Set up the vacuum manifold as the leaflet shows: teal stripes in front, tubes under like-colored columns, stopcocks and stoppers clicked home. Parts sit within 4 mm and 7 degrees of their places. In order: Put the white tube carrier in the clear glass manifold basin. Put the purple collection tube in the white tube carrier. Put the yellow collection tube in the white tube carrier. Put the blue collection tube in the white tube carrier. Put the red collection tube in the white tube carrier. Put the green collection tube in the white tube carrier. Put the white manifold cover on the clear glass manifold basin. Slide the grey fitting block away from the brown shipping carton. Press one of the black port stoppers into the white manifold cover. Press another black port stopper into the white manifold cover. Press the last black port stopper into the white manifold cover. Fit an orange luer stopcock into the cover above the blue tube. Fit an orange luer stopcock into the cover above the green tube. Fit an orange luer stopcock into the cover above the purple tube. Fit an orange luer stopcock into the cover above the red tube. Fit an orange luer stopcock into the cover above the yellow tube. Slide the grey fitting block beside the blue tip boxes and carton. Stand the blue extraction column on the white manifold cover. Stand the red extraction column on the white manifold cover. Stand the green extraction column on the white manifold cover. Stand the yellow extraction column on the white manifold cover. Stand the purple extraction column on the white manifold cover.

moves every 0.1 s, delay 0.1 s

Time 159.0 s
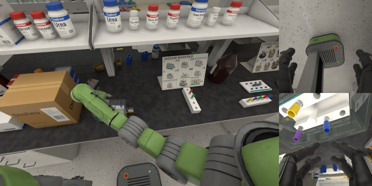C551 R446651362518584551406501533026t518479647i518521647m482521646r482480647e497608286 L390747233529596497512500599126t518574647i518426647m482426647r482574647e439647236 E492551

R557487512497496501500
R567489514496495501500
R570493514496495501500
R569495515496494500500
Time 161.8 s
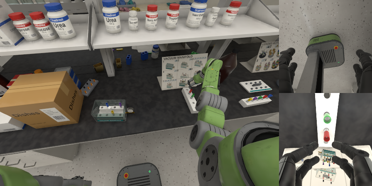C551 R610661398497597525401500487028t518478647i518522647m482522646r482478647e578600313 L389747232529596497512500599126t518574647i518426647m482426647r482574647e437647236 E492551

hold
hold
R499501500
hold
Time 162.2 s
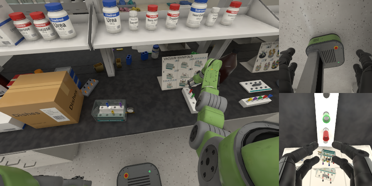C551 R609662399497597525401500487028t518478647i518522647m482522646r482478647e577600313 L389747232529596497512500599126t518574647i518426647m482426647r482574647e437647236 E492551

hold
R499499499
hold
hold
R499506498501501500500
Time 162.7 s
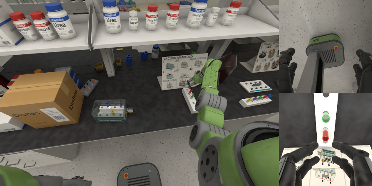C551 R609662399497597525401500487028t518478647i518522647m482522646r482478647e578600313 L389747232529596497512500599126t518574647i518426647m482426647r482574647e437647236 E492551

R499513497501501501500
R499516497
R500512499t500503500i500498500m500498500r500503500
R500510499t500506500i500495500m500495500r500505500
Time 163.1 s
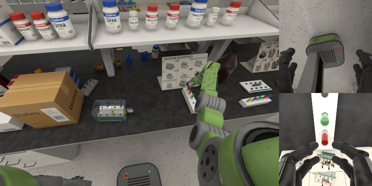C551 R609667398496597526401499488028t518478647i518522647m482522646r482478647e577602313 L389747233529596497512500599126t518574647i518426647m482426647r482574647e437647236 E492551

R500506499i500495500r500505500
R500503499t500506500i500495500m500495500r500505500
Rt500506500i500495500m500495500r500505500
Rt500506500i500495500m500495500r500505500
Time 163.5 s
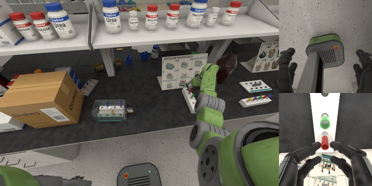C551 R609670398496597526401499488015t518485647i518516647m482517646r482484647e578603313 L389747232529596497512500599126t518574647i518426647m482426647r482574647e437647236 E492551

Rt500501500i500499500m500495500r500506500
Rm500495500r500506500
Rm500495500r500506500
Rm500495500r500506500
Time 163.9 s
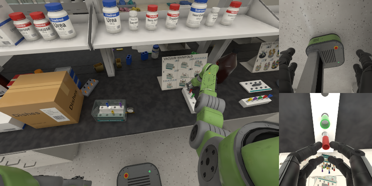C551 R609670398496597526401499488014t518486647i518516647m482511647r482491647e578603313 L389747233529596497512500599126t518574647i518426647m482426647r482574647e437647236 E492551

Rm500495500
Rt500503499i500497499m500499500r500502499
Rt500507497i500491497m500494497r500507496
R499496498t500511496i500485494m500488494r500513493
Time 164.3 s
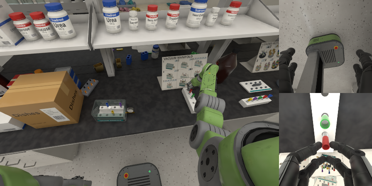C551 R609670398496597526401499488013t518487647i518516647m482508647r482494647e578603313 L389747232529596497512500599126t518574647i518426647m482426647r482574647e437647236 E492551

R499492499t500513495i500481492m500484492r500516492
R500486499e499493500 Le500501500
R500480499e500492500
R500473498r500515492e500490500
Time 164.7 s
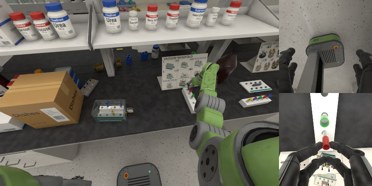C551 R609666398496596526401500488010t518489647i518515647m482507646r482496646e577601312 L389747232529596497512500599126t518574647i518426647m482426647r482574647e437647236 E492551

R500469499e500488501 Le498498500
R500477499e500490501
Re500495501 Le500501500
hold
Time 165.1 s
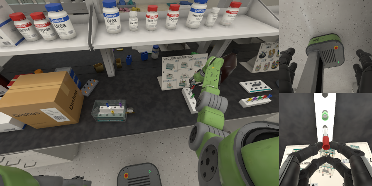C551 R609657398496596526401500488010t518489647i518515647m482507646r482496646e577598312 L389748233529596497512500599126t518574647i518426647m482426647r482574647e437647236 E492551

hold
R500499499
hold
R500498498
R500498497
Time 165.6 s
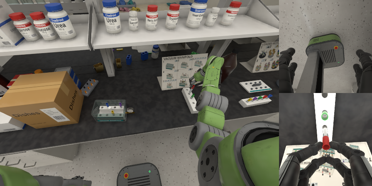C551 R609657398496597526401499488010t518489647i518515647m482507646r482496646e577598312 L389748232529596497512500599126t518574647i518426647m482426647r482574647e437647236 E492551

hold
hold
hold
R487491495
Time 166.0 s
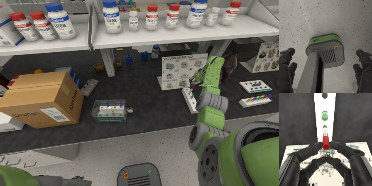C551 R609656398496597526401499488010t518489647i518515647m482507646r482496646e577598312 L389748232529596497512500599126t518574647i518426647m482426647r482574647e437647236 E492551

R472484490
R456480484
R445480481500499500500
R440481479
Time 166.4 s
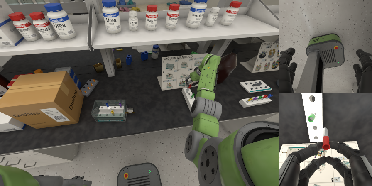C551 R593649393497596527401500488010t518489647i518515647m482507646r482496646e568604305 L389747232529596497512500599126t518574647i518426647m482426647r482574647e437647236 E492551

R438484479
R438486479499499501500e471506479 Le500501500
R438488479e473504481
R438489478499499501500e474503481 Le500501500
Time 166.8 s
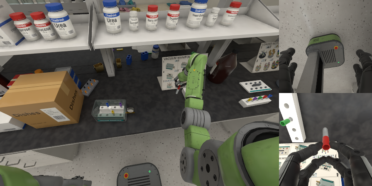C551 R568643385497596527401500487010t518489647i518515647m482507646r482496646e556608296 L390747233529596497512500599126t518574647i518426647m482426647r482574647e437647236 E492551

R438489478499499501500
R438489478499499501500
R438490479
R438491479499499501500
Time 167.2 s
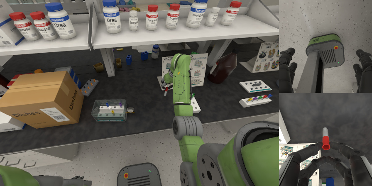C551 R542639376496596527401500486010t518489647i518515647m482507646r482496646e546609289 L390747233529596497512500599126t518574647i518426647m482426647r482574647e437647236 E492551

R438492478
R438492478500498501500
R438492478
R438493478
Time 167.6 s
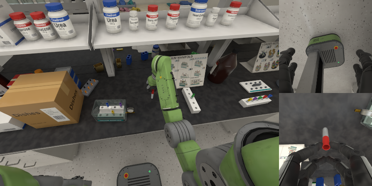C551 R516636368495596527401499485010t518489647i518515647m482507646r482496646e538610284 L390747233529596497512500599126t518574647i518426647m482426647r482574647e437647236 E492551

R439493479e479494495 Le500501500
R439494479499499501500
R439495478
R439495478500499501500
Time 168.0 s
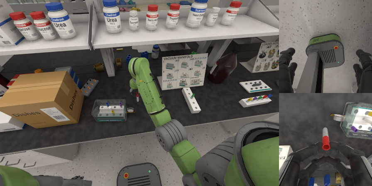C551 R487633358495596526401499484010t518489647i518515647m482507646r482496646e528607283 L390747233529596497512500599126t518574647i518426647m482426647r482574647e438647236 E492551

R440495479
R440496478500499501500
R439497478
R440498478500499502500
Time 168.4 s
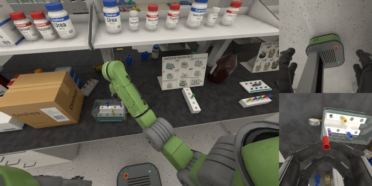C551 R464632351495596526401499483010t518489647i518515647m482507646r482496646e515605284 L390747233529596497512500599126t518574647i518426647m482426647r482574647e438647236 E492551

R440500479500498502500
R440502479e465491499
R443504480e466489498
R452507482e472491498
